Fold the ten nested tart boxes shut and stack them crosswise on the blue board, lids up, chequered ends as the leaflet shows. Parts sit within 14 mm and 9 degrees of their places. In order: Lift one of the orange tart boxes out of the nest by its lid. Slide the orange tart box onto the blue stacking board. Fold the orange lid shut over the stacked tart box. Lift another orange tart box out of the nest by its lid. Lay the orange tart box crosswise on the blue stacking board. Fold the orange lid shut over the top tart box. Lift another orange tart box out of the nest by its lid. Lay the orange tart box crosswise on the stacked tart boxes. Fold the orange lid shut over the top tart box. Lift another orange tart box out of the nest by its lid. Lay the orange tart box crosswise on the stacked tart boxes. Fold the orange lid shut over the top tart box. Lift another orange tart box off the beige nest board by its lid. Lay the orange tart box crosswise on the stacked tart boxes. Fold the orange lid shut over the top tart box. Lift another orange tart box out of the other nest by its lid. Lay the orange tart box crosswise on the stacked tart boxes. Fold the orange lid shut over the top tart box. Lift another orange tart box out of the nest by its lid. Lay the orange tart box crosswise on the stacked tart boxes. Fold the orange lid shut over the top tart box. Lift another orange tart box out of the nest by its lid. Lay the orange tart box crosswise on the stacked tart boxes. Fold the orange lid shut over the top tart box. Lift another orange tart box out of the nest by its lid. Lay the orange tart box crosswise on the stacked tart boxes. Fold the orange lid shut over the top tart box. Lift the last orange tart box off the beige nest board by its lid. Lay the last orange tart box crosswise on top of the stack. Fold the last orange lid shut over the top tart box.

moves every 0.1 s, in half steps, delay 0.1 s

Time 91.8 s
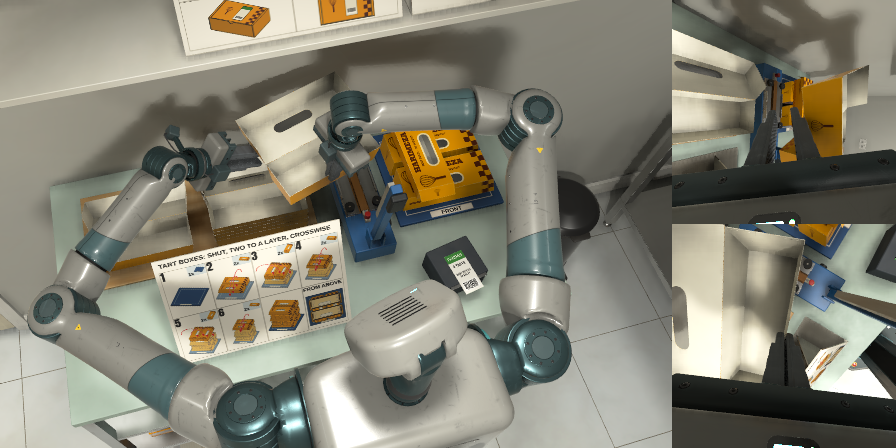C561 R509816450490599513558516420002e601754440 L469817467564557550547418533022e386795359

L536374456
L559398428
L566432416
L559464421
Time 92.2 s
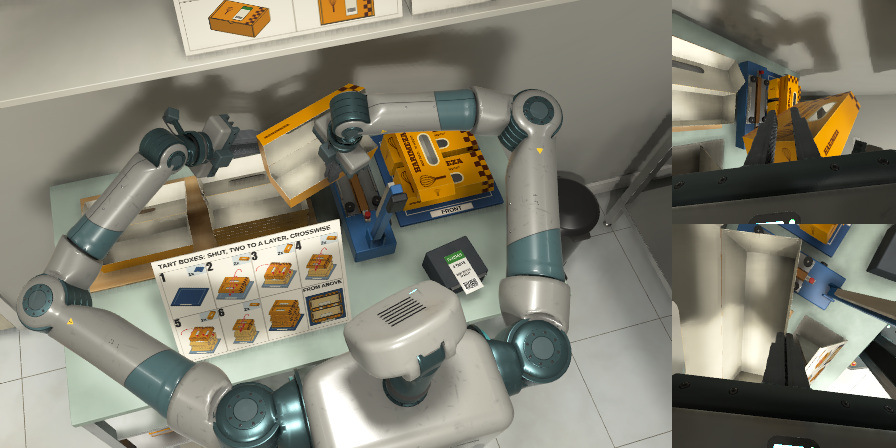C561 R509816449490599513559516421001e601754440 L476800459564558551547418533022e385786359

L542486441
L526496466
hold
hold
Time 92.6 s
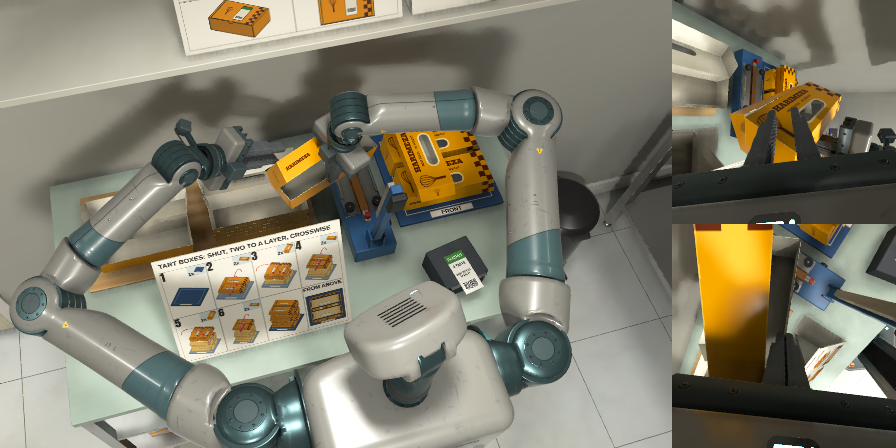C561 R509816449490599512560516422001e601754440 L481798452564558551547418534022e384785358

hold
hold
L487490486
R502500504 L463480479
R517502519501498498500 L429468471
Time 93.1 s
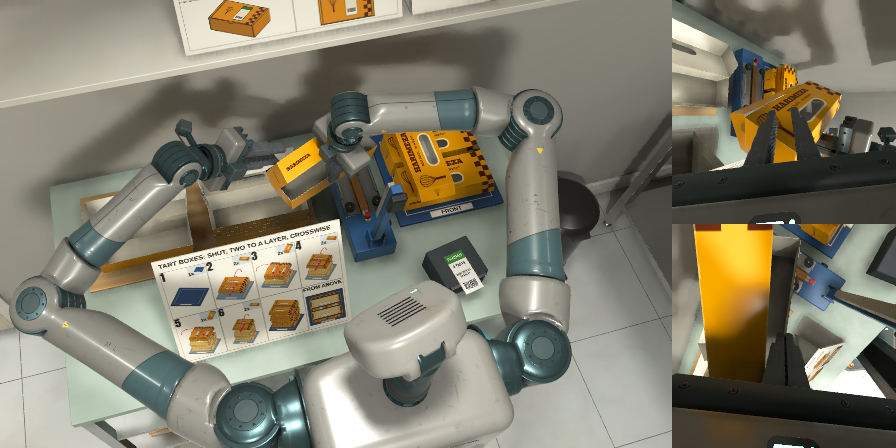C561 R509816449490599512561516422001e601754440 L480798452564558551547418533022e382785356

R532506537499492497500 L401466467
R558510556497482498500 L386490474497502505500
R581514571495474497500 L381522483496502511500e476498445
R602518579497470498500 L383554496492504518500e483498461
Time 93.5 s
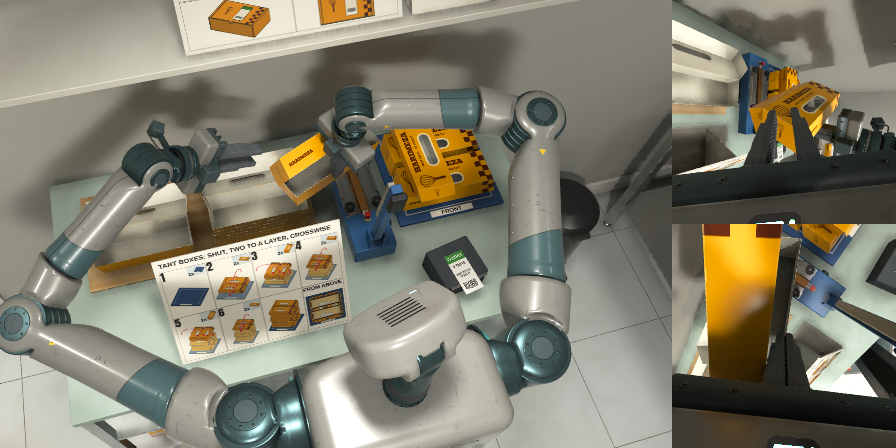C561 R514818455490599511566515426001e607757440 L464794447564559550548419534022e377784345

R613522580497468498500 L383574503490504522500
R618524576498466499500 L384584506491504525500
R619524570497466501500 L382586505491504525500
R622522565497466501500 L382586505491504525500
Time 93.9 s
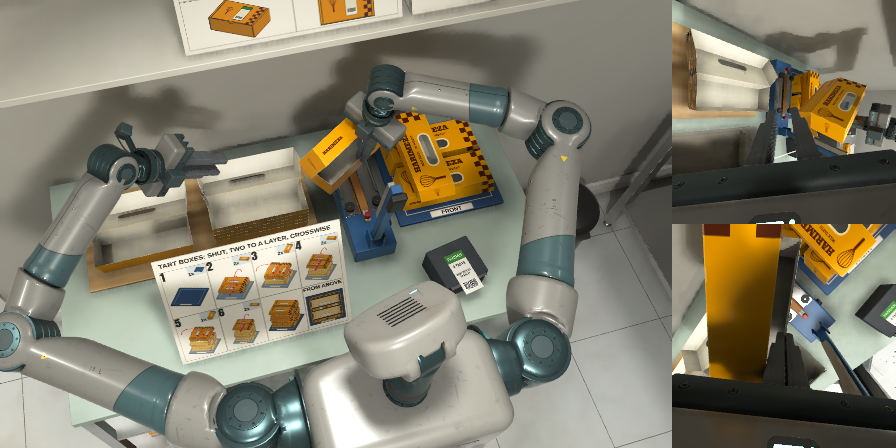C561 R531822468490599507578512439001e621762438 L445806448557568546558427536022e375785340

R624524561497466501500 L382586505491504525500
R627524560498466499500 L382586505492502526500
R628524559500468500500e565518475 L382586505492502526500
R628526559499468502500 L381586506492502526500e504506509
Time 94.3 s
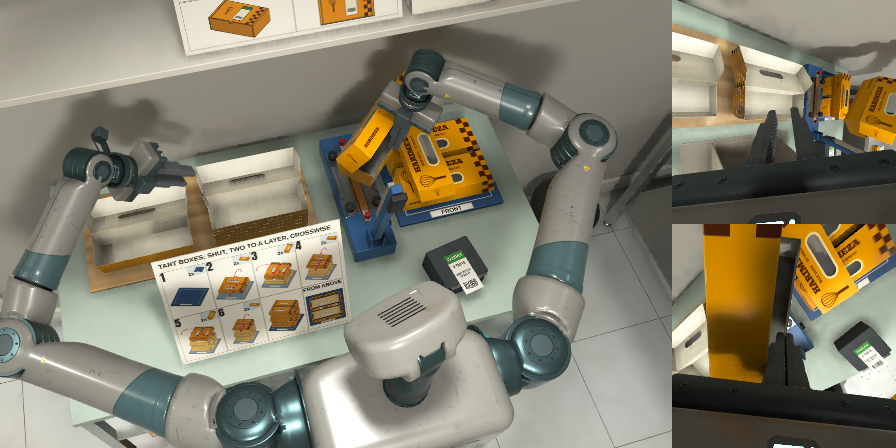C561 R551826479488599503588512455001e634766434 L425820449549577541568437538022e375787339

R627526556499468502500 L381584506491504527500
R627526556499466502500 L381584506491504527500
R627528556500466500500 L381584506492502526500
R626530558502466501500 L381584506492502526500
